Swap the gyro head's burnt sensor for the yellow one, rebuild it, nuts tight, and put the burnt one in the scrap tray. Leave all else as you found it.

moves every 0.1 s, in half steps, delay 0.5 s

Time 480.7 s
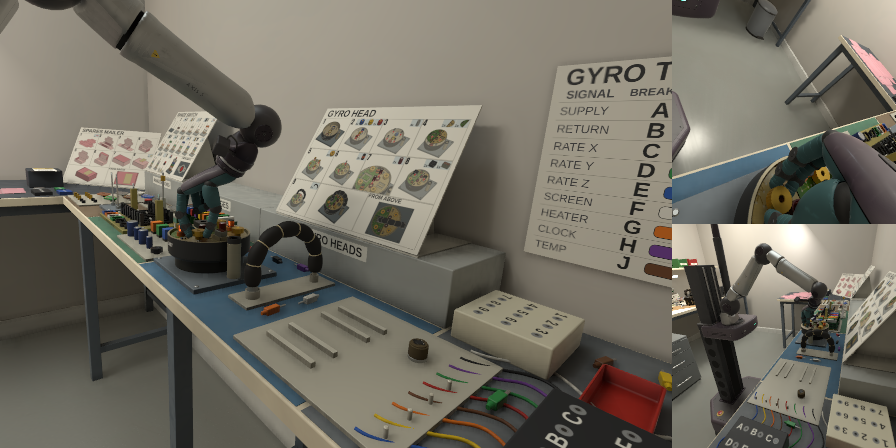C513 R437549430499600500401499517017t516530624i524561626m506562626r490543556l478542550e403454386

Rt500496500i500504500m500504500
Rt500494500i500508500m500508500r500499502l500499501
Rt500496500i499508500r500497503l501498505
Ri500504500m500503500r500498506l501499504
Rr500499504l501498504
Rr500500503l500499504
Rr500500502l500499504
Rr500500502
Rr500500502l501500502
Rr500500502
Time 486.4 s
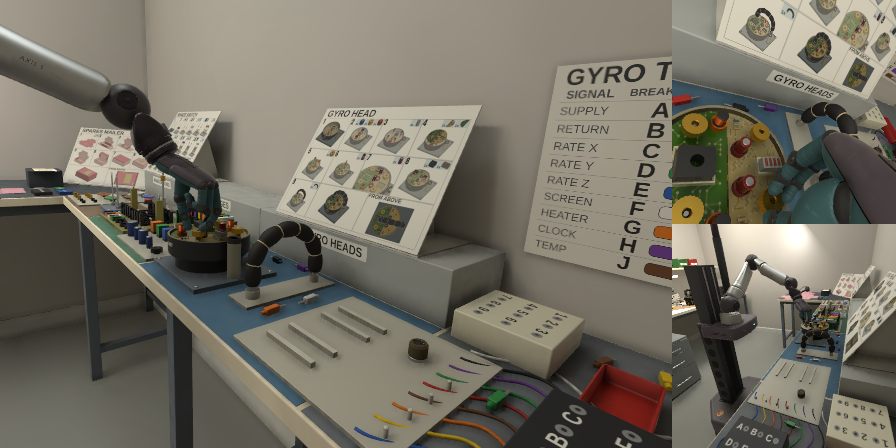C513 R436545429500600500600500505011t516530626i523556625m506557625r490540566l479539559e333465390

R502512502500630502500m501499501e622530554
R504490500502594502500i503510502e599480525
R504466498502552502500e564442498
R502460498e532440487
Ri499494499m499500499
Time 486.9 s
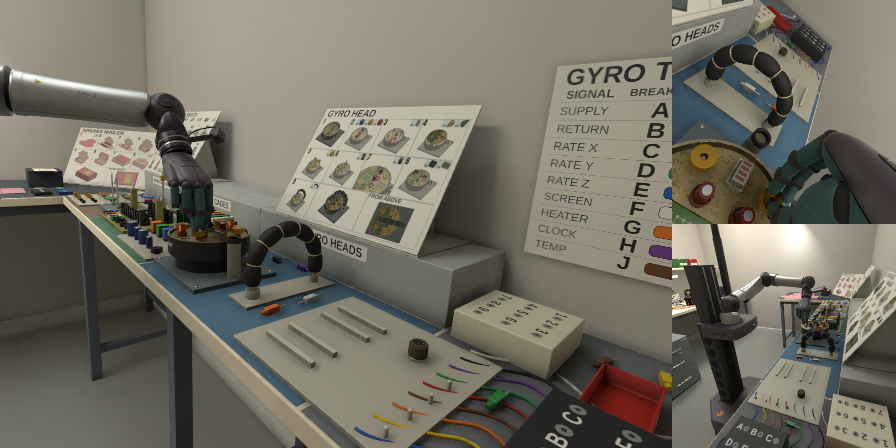C513 R436545430501600500560499420005t515537624i523556626m506557626r490540566l479539559e339491409

Ri498491498
Ri498492498
hold
R500498496500494502500
R500502496502456502500
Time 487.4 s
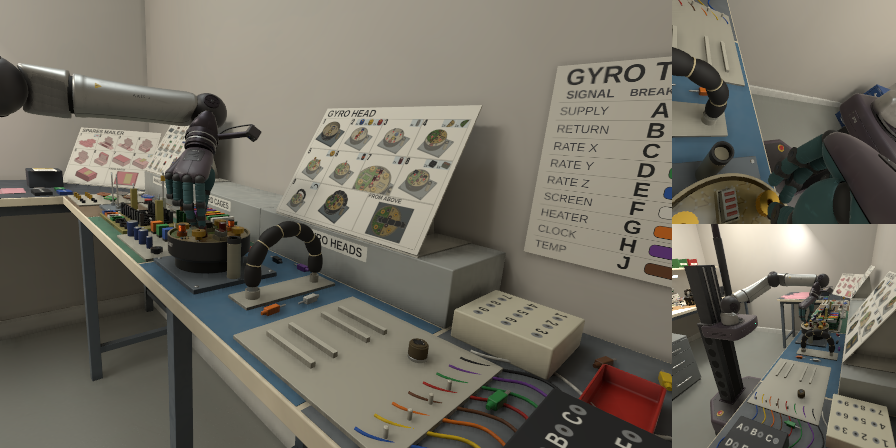C513 R437542430501600500502500400009t515537624i526566628m507556627r490540566l479539559e357488414

R498504494502410500500
R496504494502374500500e390456441
R496502494500360498500
R498500494500356498500
R500498494500356498500
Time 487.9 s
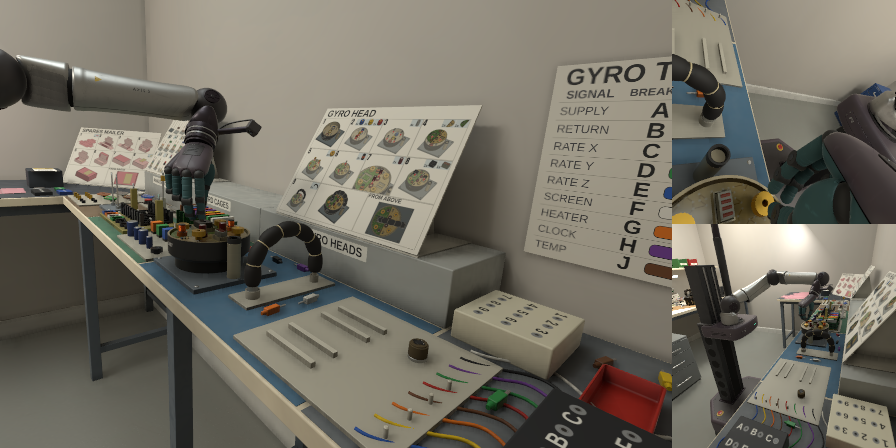C513 R437540430500600500502500400004t515537624i524557626m506556626r490540566l479539559e357486413

R500498494502358498500
R500500494502360498500
R500500494502372496500
R500502494502382496500
R500500496502396498500
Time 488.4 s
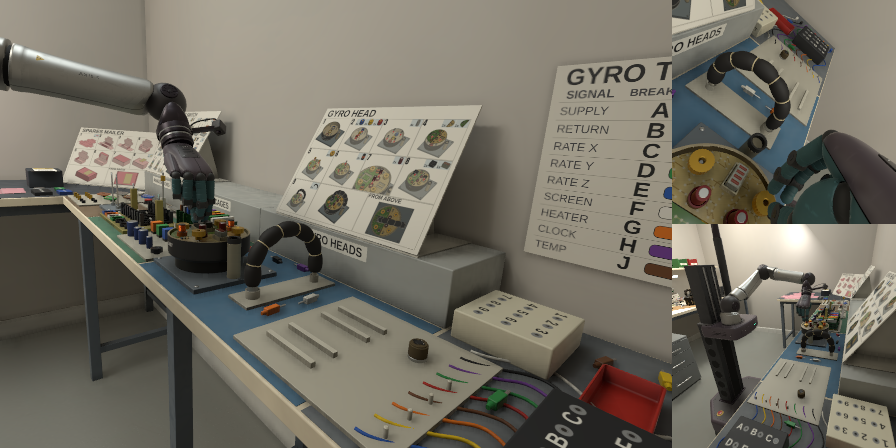C513 R436541430499600501576501435004t515537624i524557626m506556626r490540566l479539559e338475401

R502498498502414498500
R502494500504434498500
R500494500504448498500
R500494498502452500500
R502494496502454500500
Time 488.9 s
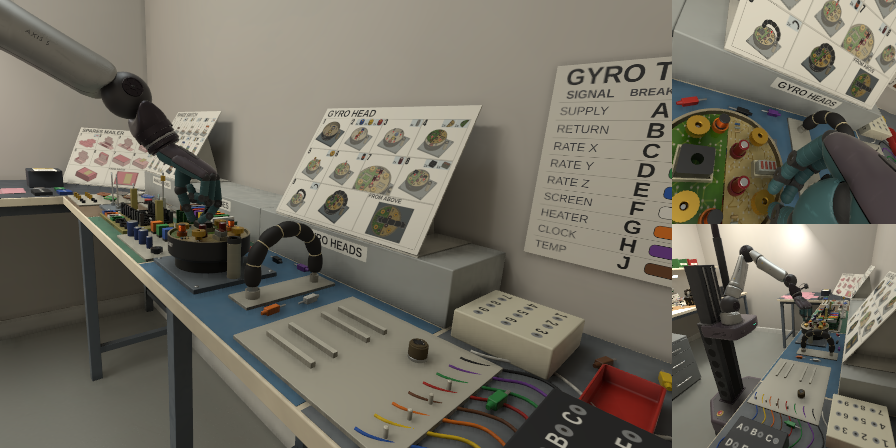C513 R436542429499600499596501530004t515537624i524557626m506556626r490540566l479539559e348446375

R502496496502454500500
R502496498502450500500
R500498498502442500500e550502483
R502496500502438500500
R502496500502436500500
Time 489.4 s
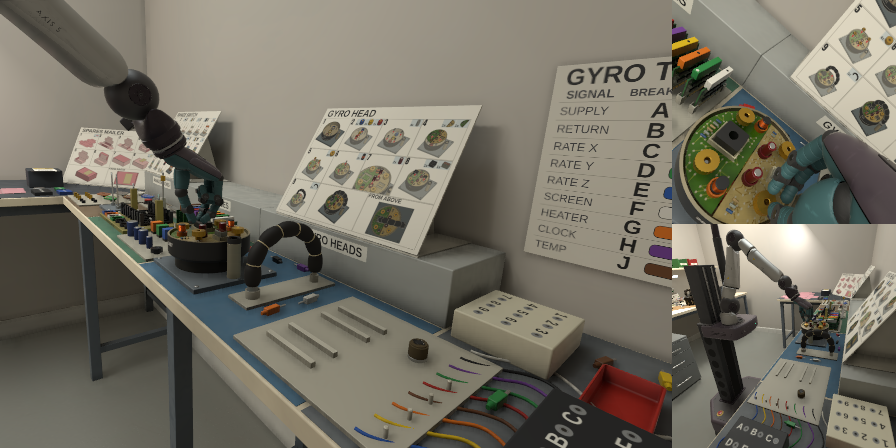C513 R436542429500600499568501573004t515537624i524557626m506556626r490540566l479539559e373434357

R502498500502426500500
R502498498502402500500
R502498500502378500500
R504498498500362500500
R504500498500356500500
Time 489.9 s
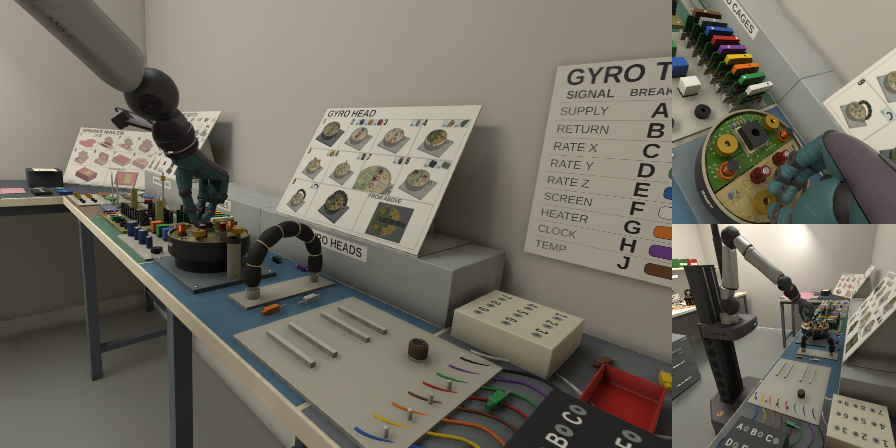C513 R437541429500600500535500594004t515537624i524557626m506556626r490540566l479539559e385433351

R502502498500356500500
R502504498500356500500
R500508498498356500500
R500516498498356500500e550568579
R498528500498358500500e532566583
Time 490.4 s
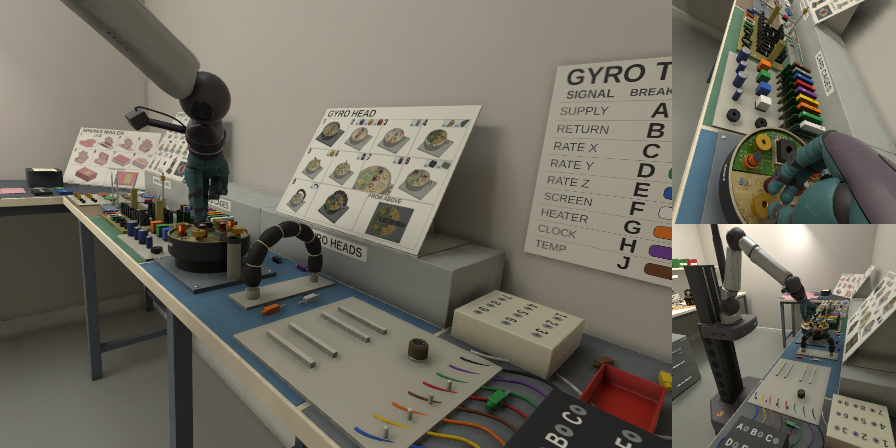C513 R437541430500600500460500592004t515537624i524557626m506556626r490540566l479539559e399437357

R500534500498392498500
R500528498496476498500
R502518496496560498500
R502512494498612500500
R504512496500630500500
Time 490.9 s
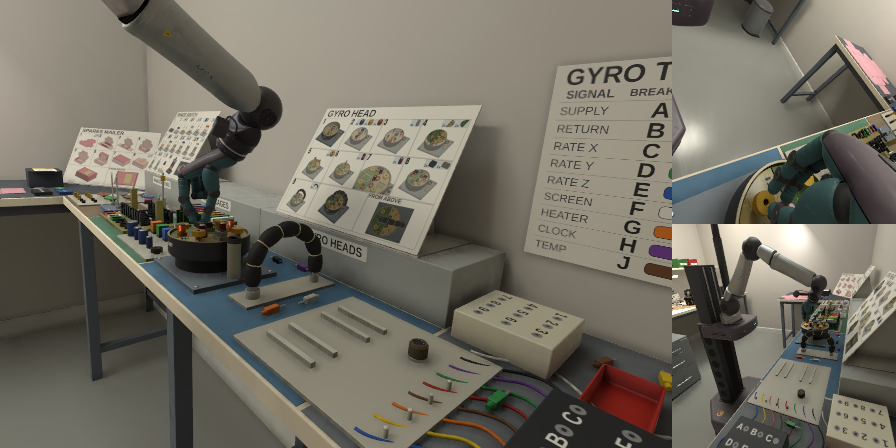C513 R437542430500600502400500508004t515537624i524557626m506556626r490540566l479539559e416450370

R504512496500634500500i500502501e460448441
R504512494498634500500
R502512494498634500500i500503501
R502512494498636498500
R502512494498636498500i500504501m501502501
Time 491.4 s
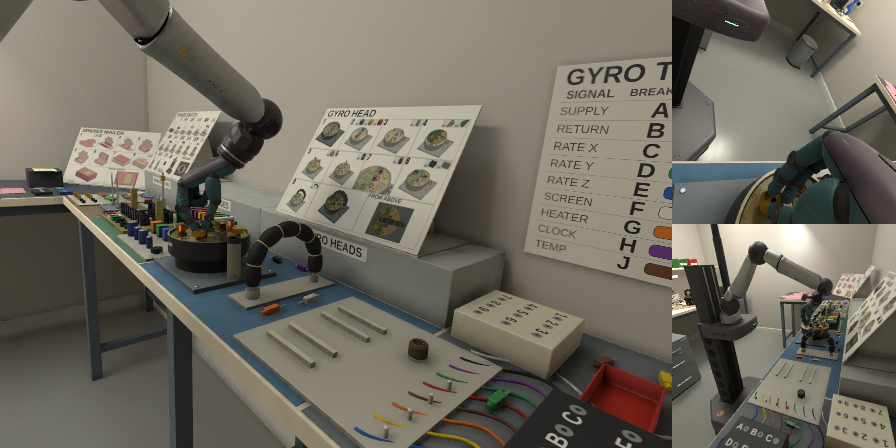C513 R437546430499600501400499497003t515537624i524555625m506556625r490540566l479539559e418453374

R502512494498634498500
R500512492498632500500i500505502
R500512492498622500500m500503501
R500512492498598500500
R500514494498572500500i501505502m500503501
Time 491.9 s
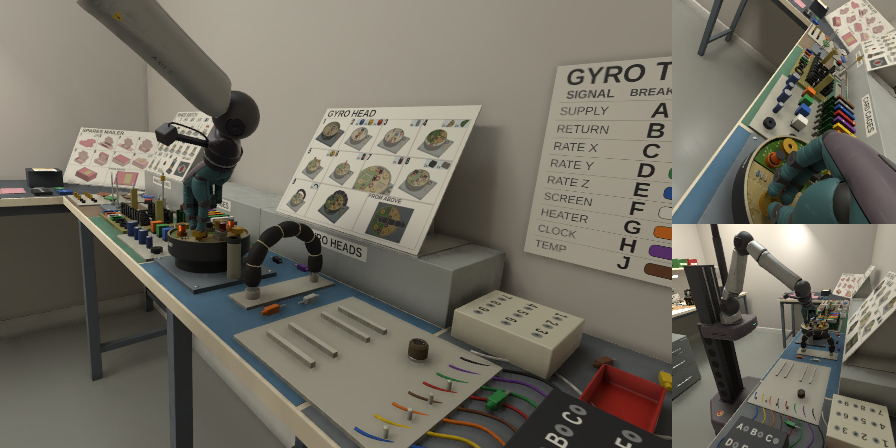C513 R437546430499600501442499582002t515537624i524554625m506555625r490540566l479539559e406441361

R500514494498556500500
R500514494498550500500m500502501
R500514494498550500500i501505502
R500516494496550500500
R500516496496550500500i501506501e412520563
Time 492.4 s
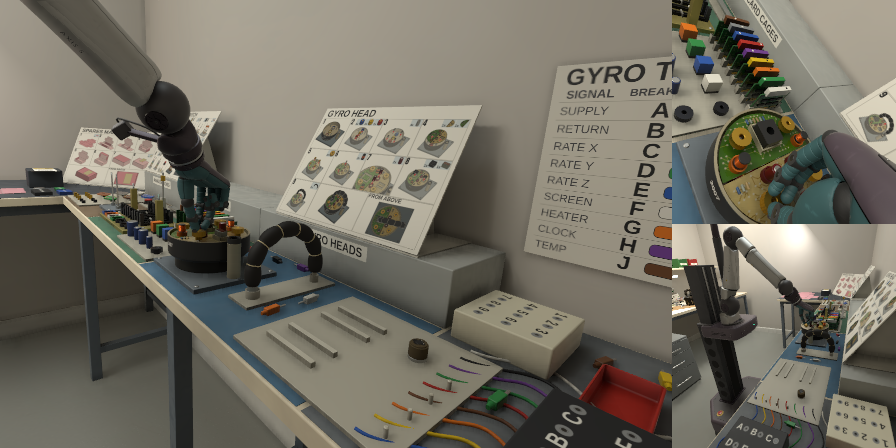C513 R437546429499600501530500595004t515537624i523555625m506556625r490540566l479539559e390434353

R498516494496552500500m500501501e406528567
R498516494496552500500i501507502e406536567
R498514494496552500500m500502502e402544569
R498514494496562500500e390562579
R498516494496582502500
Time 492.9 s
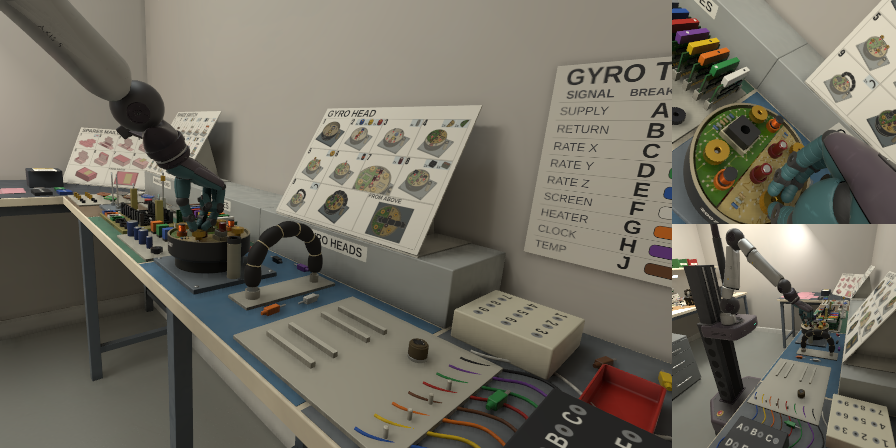C513 R437546429499600502564499577004t515537624i523555625m506557625r490540566l479539559e377434359

R498514496498604500500i501507502
R496514496498620500500
R496514498498628500500i502508502
R498514498498632502500
R498514500498634502500
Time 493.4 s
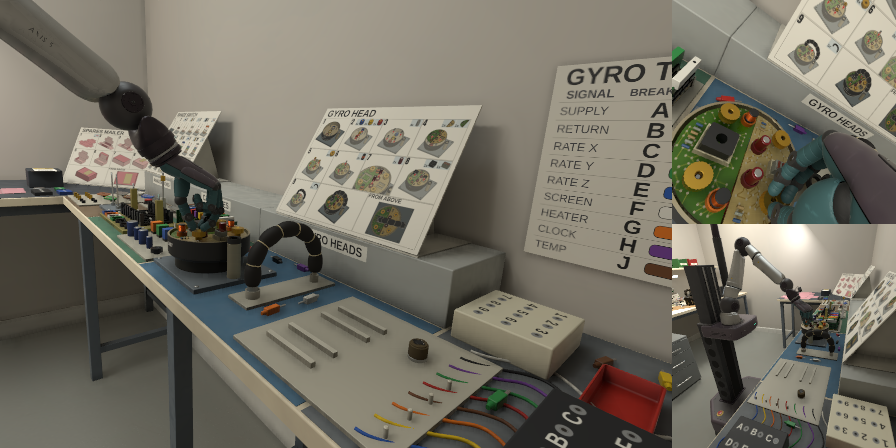C513 R437546429500600501589500546003t515537624i523555625m506556625r490540566l479539559e356442372

R500514500498634502500
R500514500498634502500
R500514500500634502500m500501502
R500508500500624502500i502508503e606548557
R500482500500586502500e577522532
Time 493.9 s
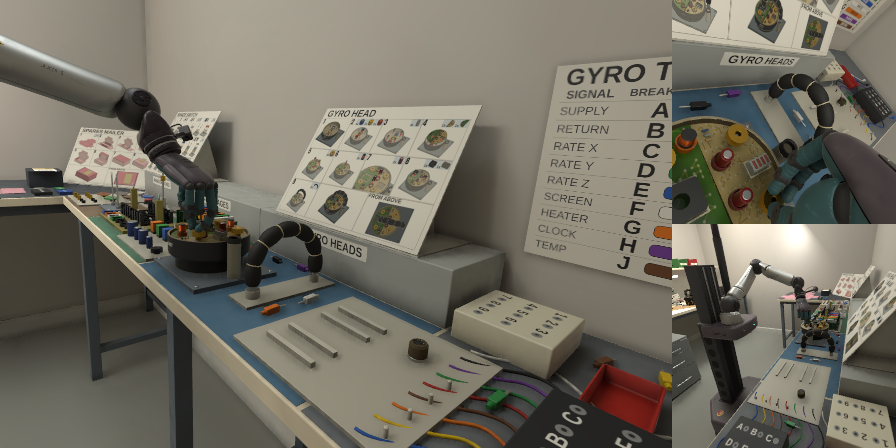C513 R436546430500600501593500464004t515537624i524556625m506557625r490540566l479539559e335471396

R502462498
R502460496
Ri499496499m500499499
Ri498493498m500499498
R500496498
